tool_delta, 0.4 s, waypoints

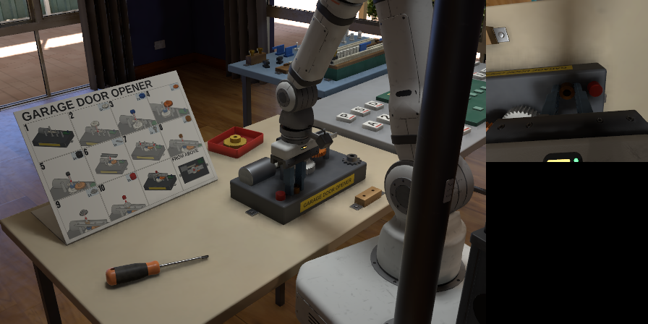R 102 583 1058, 0 100 1, -73 0 -68, 24. Base. Camera 645, -1 44 90, 100 3 0

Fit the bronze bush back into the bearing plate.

R494488459500500501492
